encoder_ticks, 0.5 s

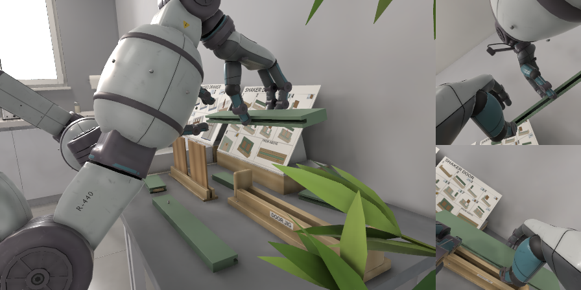R joints 45 14 -4 120 13 -102 10, 704 -233 281, 17 0 -99, 99 1 17, 49, tips 22 27 153, 30 96 155, 6 96 154. L joints 62 21 -87 115 -63 -90 85, 635 -110 275, 97 1 -24, -24 -2 -97, 42, tips 21 -27 153, 30 -89 154, 6 -89 155. Torso joints 539. Base. Camera 347 -731 342, 45 87 -21, 88 -47 -4
2556,2207,2007,3409,2194,884,2160,49,22,27,153,30,96,155,6,96,154,2754,2284,1063,3359,1328,1020,3014,42,21,-27,153,30,-89,154,6,-89,155,539,0,0,2048

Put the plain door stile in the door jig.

2552,2206,2011,3412,2197,890,2160,34,24,53,146,30,79,152,6,85,152,2763,2171,980,3110,1052,978,3161,42,22,-28,153,30,-89,154,6,-88,155,539,0,0,2048
